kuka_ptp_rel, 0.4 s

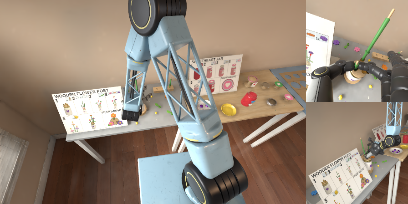R joints -17 45 21 137 42 -62 58, 620 240 195, 80 -4 -59, 14 -96 25, 4, tips 0 -16 157, 30 96 176, 0 11 159, -30 106 172. Torso joints 659. Base. Camera 12 194 980, 57 -8 -82, -13 -99 0

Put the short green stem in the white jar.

GRIP(7.4)
SET_thumb({thumb_x 0.0, thumb_y -5.5, thumb_z 1.7})
SET_middle({middle_x 0.0, middle_y 7.8, middle_z 3.3})
SET_ring({ring_x 0.0, ring_y -0.6, ring_z 1.1})
